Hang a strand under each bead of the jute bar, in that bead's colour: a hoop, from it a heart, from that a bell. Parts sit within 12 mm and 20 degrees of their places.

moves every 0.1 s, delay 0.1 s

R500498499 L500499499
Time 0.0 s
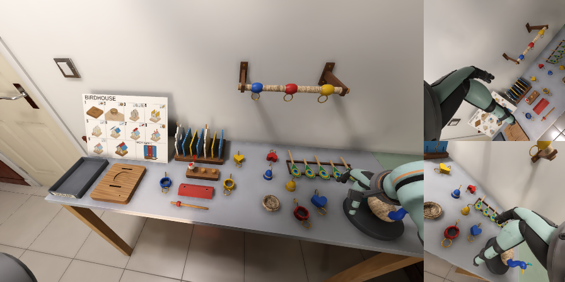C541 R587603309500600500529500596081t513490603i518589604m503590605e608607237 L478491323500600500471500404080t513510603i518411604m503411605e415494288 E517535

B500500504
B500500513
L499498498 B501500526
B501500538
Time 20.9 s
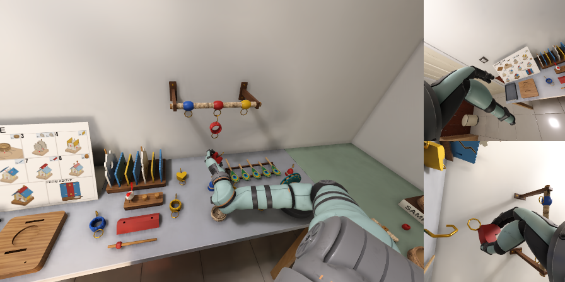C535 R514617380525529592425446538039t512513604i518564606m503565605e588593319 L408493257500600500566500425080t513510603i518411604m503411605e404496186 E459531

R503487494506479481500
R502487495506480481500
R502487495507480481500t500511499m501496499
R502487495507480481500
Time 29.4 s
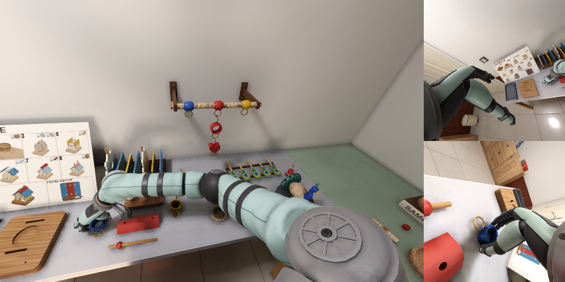C535 R416646322487597522415500447044t513510605i518567606m504567605e513594325 L408493257500600500566500425080t513510603i518411604m503411605e405496186 E459531

Rt500499500m500499500
Rt501504500i500497500m500499500
Rt501509499i500494499m500498499
Rt501511499i500493499m500497499
hold
R502498500t500511499i500492499m500495500
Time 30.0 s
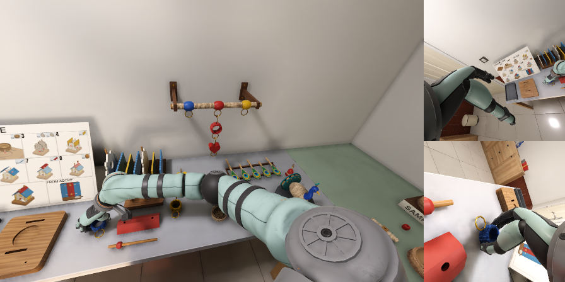C535 R416647322487597522415500447038t513513605i518564605m504564605e512595324 L408493257500600500566500425080t513510603i518411604m503411605e405496186 E459531

R502498501i500491498m500495499
Rt500511498m500495499
hold
hold
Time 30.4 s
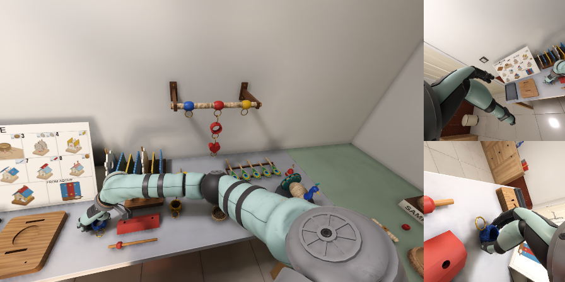C535 R416647323487597522415500447035t512514605i518561605m504562605e513595324 L408493257500600500566500425080t513510603i518411604m503411605e405496186 E459531

R501496499t501508499i499494500m500497500
R502491499t501507499i499495500
R503482500501499501500t501505500i500496500m500498500
R506474501503498503500t501503500i500497500m500499500
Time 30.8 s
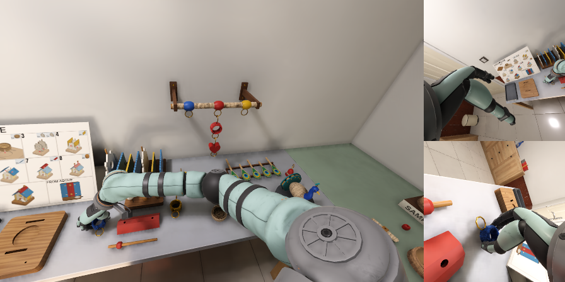C535 R416646323487597522415500447033t513516604i517561605m504562605e513594325 L408493257500600500566500425080t513510603i518411604m503411605e405496186 E459531

R512468505507497507500t501502500i500498500
R519464509511496511500t500501500i500499500m500501500
R527465513515495515500
R534467516517494518500t500501500
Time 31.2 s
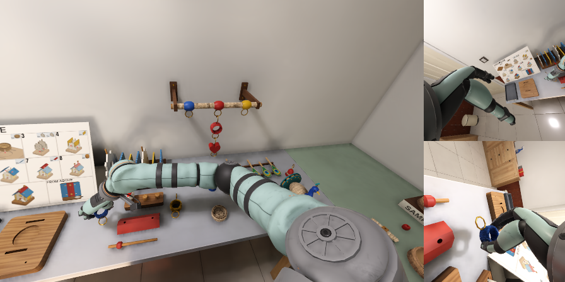C535 R422630326472590534418497442034t513514605i518561606m504562605e522591331 L408493257500600500566500425080t513510603i518411604m503411605e405496186 E459531

R539470518518495520500i500500499
R541473519519497521500t500500499
R543475520520499520500
R544475520520502520500t500502500i500498500m500499500
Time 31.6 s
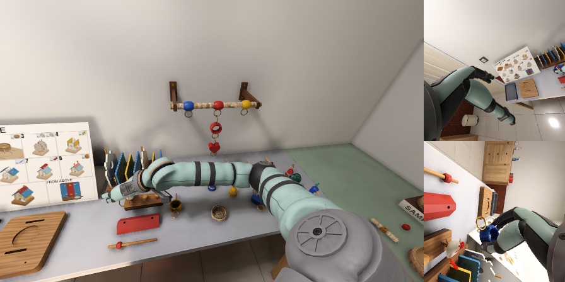C535 R438617335446565554424490436036t513514604i518562605m504563605e547593334 L408493257500600500566500425080t513510603i518411604m503411605e404496185 E459531

R545476520520505519500t500506500i500496500m500498500
R545477521520507518500t501510499i500494499m500497499
R543477522520510517500t501511499i500493499m500496499
R542477523521513515500t500509499
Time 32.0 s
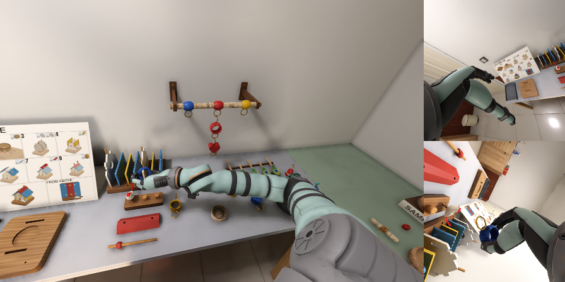C535 R454607343437534570423488437035t513514604i518562605m504562605e572598326 L408493257500600500566500425080t513510603i518411604m503411605e404496186 E459531

R540477524521515513500t500507499i500495499
R538477525522517511500t500505500i500496500m500498500
R536478526522519508500t500503500i500498500
R533478527522519507500t500502500m500499500
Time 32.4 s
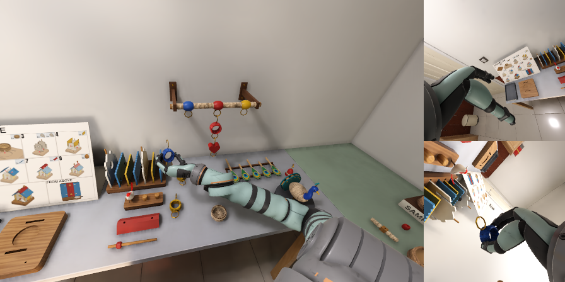C535 R474594356453494588413490452033t513515605i518561605m503561605e583610308 L408493257500600500566500425080t513510603i518411604m503411605e404496186 E459531

R528478528521518505500i499499500
R523480528519517504500t500502500
R516484526515513503500
R509489523510509501500t500501500
